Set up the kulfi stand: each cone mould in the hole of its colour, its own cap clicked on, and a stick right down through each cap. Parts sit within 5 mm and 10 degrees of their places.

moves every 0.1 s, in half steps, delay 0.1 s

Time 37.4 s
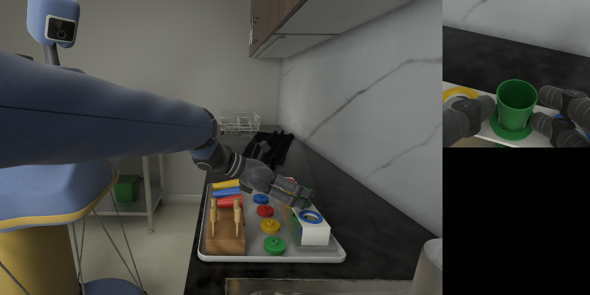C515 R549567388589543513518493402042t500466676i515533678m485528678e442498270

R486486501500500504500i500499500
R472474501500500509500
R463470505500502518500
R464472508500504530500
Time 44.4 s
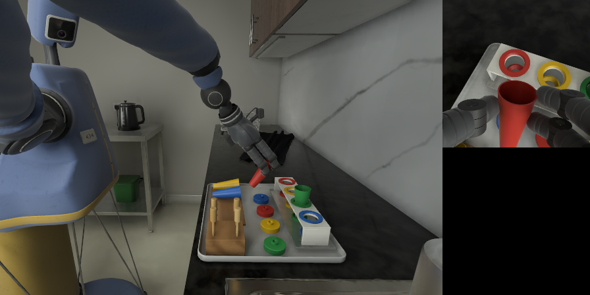C515 R532556413558577526534506406031t500472676i515529678m485522678e454466290

R534484521505498462500
R536484521505496462500
R537484524505496462500
R539486525505496462500e510564481
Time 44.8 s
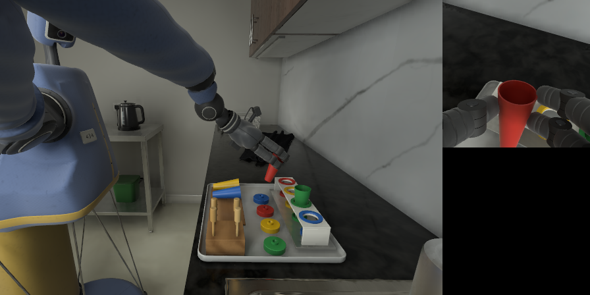C515 R540552418576558529537499407031t500472676i515529678m485522678e456472289

R535496523504496463500e508572477
R529506518503496470500
R518508509503498481500
hold
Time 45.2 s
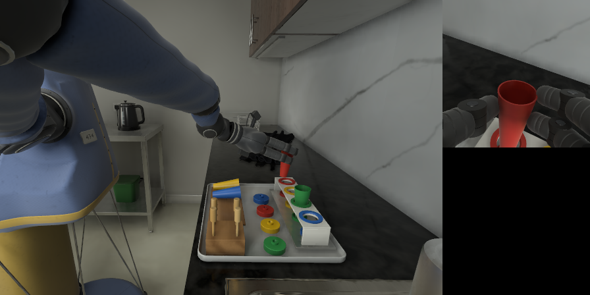C515 R548550422587538532538491408031t500472676i515529678m485522678e459483287

hold
hold
R497498505501500498500
R498498504
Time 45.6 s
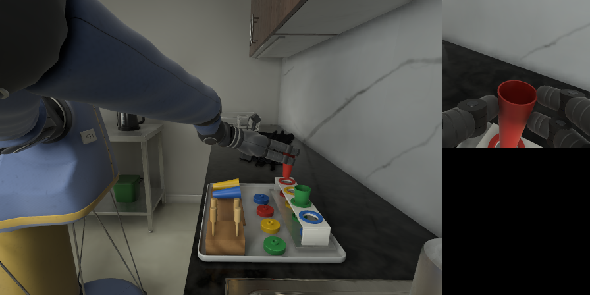C515 R549551422588535533538491408031t500472676i515529678m485522678e459486286

R498504504501500498500
R497514501503500495500
R496528500504500493500
R496542500503500495500
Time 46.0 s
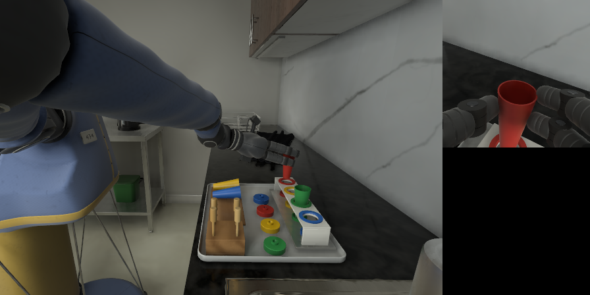C515 R549552422589533533537491408031t500472676i515529678m485522678e459490285

R496548503
R496544503
R496534503499498497500e495538488
R497524501
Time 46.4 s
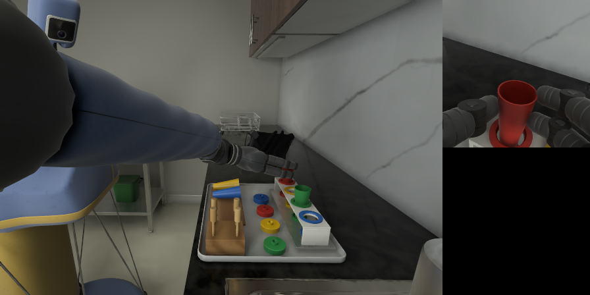C515 R549562422589530533537492407031t500472676i515529678m485522678e460501283

R497516501501500498500
hold
hold
hold
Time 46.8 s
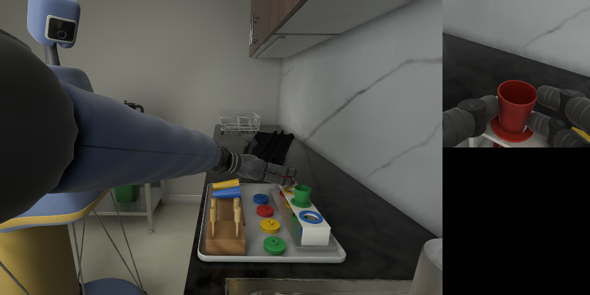C515 R549567422590530533537491407031t500472676i515529678m485522678e460505282

hold
R499498502t500505499i500496499m500497499
R499500502t500501500i500499500m500499500
Rt500499500i500501500m500501500
Rt500498500i500503500m500503500
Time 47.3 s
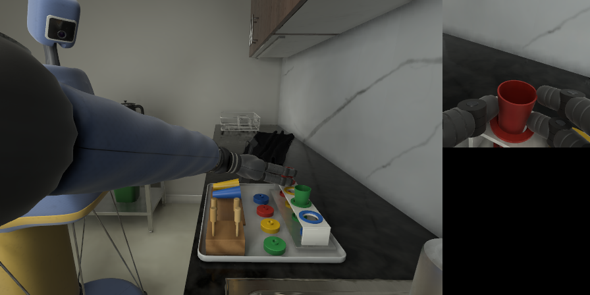C515 R549567422590529533537491407032t500472677i515530678m485522678e460505282

Rt500497500i500504500m500504500
Rt500495500i500505500m500508500
Rm500508500
Ri500501500m500507500
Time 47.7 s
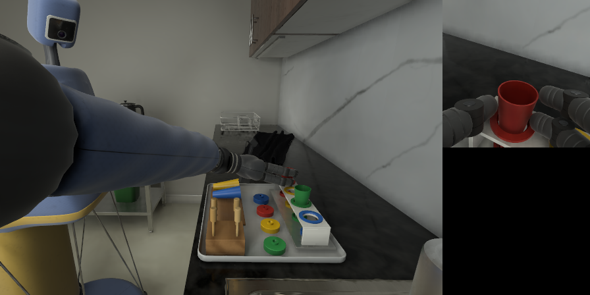C515 R549567422590529533537491407040t500468677i515534678m485527678e460505282

R496496503t500501500i500497500m500502500
R485488499500500504500t500501500
R472478494499502511500
R470474493498502517500
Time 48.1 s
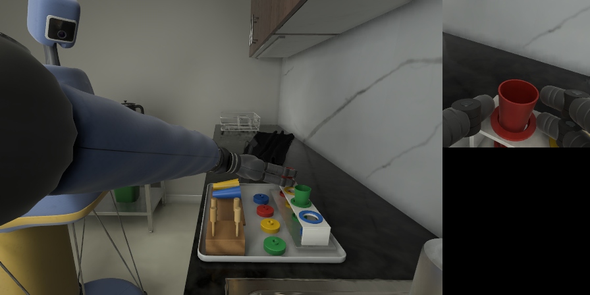C515 R548567422589530533537492408044t500466677i515533678m485532678e459504282

R475480496497504523500
R480486496495506527500e513408536
R478486495495508531500e513402543
R476484494495508536500e508400545
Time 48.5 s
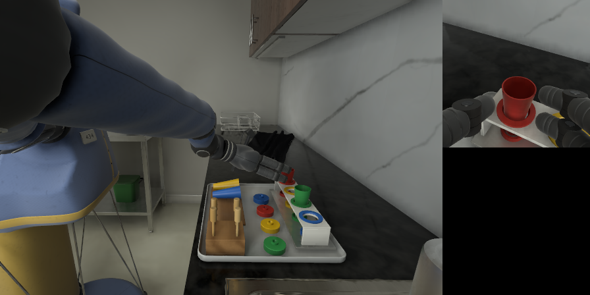C515 R543563420585543532537496407043t500466677i515532678m485532678e460489286

R473482495495510540500
R473484495494510542500
R475486496492508541500
R474488498493508539500
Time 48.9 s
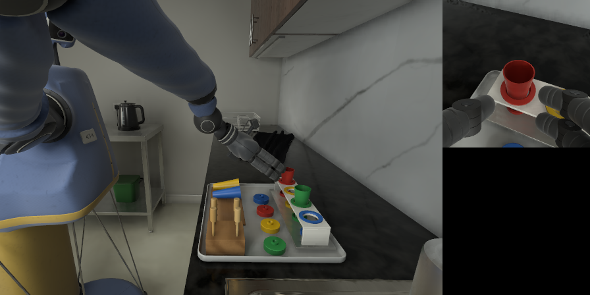C515 R538561419572564526532503405043t500466677i515532678m485532678e461471294

R474490498495508540500
R476490499495508540500e500462525
R475490500495508540500e504466527
R475492500495508540500e509476525
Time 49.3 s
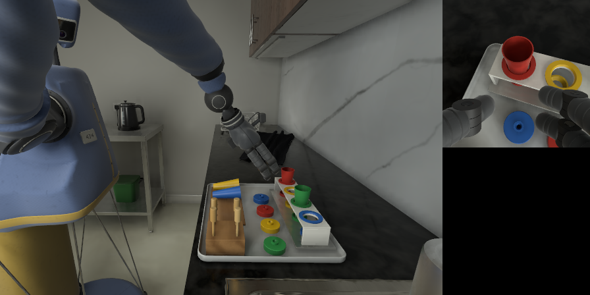C515 R532560417553583520525508404043t500466677i515532678m485532678e461461300

R475496500495506540500e514484525
R477498501495506540500e517486527
R475502500495506538500e519492528
R477504501495508538500e523496528
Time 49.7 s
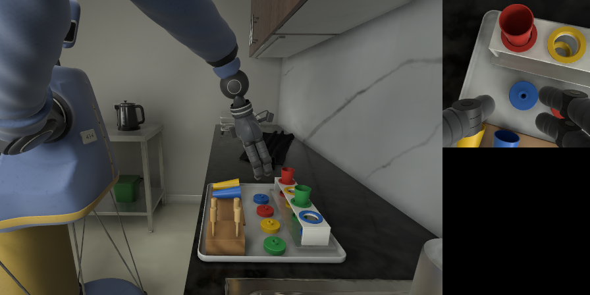C515 R527560417532594516519510402043t500466677i515532678m485532678e463456306

R478508499495508540500e527502530
R478510502496506541500e531506535
R480516503495506538500e535510537
R482518504496506537500e537512538
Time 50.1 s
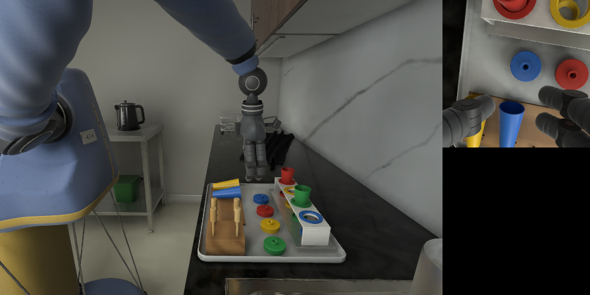C515 R522562416501599512509512401043t500466677i515532678m485532678e468456312

R482522504496506534500
R486520504496506529500
R489514503497504519500
hold
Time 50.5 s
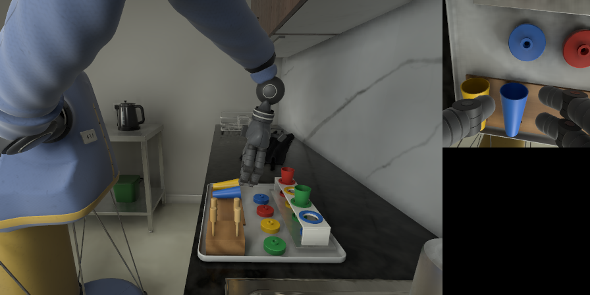C515 R518567416477597510502511401043t500466677i515532678m485532678e475458320

hold
R497496501500500500500
hold
R491512504504492500500
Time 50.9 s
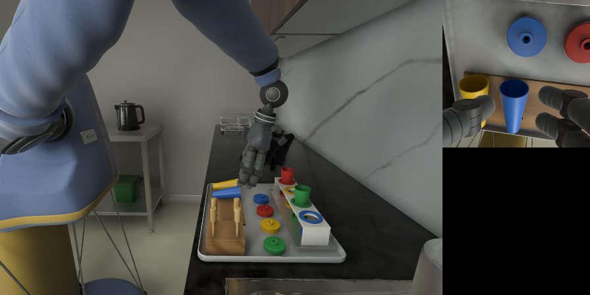C515 R517567417474596510501510401043t500466677i515532678m485532678e476459321

R481528506507484499500
R477540506507482499500
R474542507507486499500
R477536506
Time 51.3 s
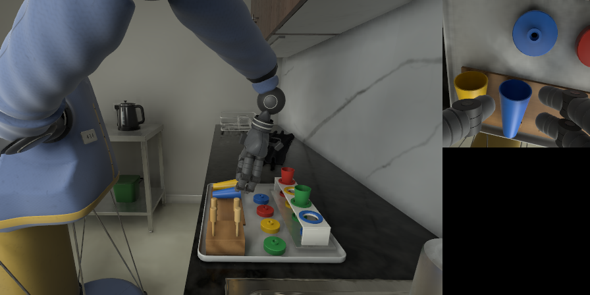C515 R514573417473596511510514401043t500466677i515532678m485532678e477462319

R481528506503498499500
R489514503
hold
hold
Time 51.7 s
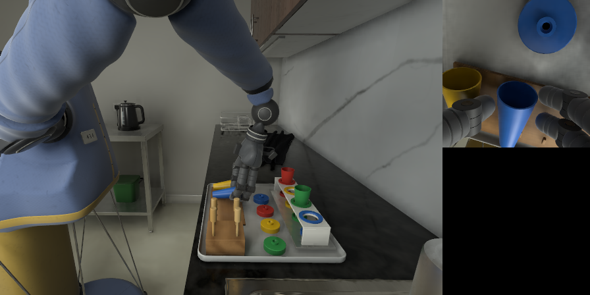C515 R511579418473596512513516402043t500466677i515532678m485532678e478466317

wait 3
R497500501
hold
Ri500501501
hold
hold
Rt500505500i500496501m500495500
Ri500496500
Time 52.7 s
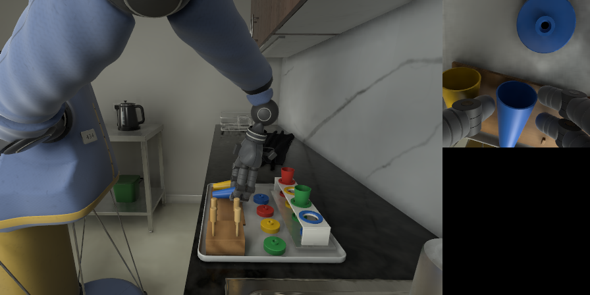C515 R511580418473596512513516402043t500466677i515531678m485532678e478466317

Rt500505500i500495500
Rt500500499i500499500m500495500
R498500504
Rm500496500
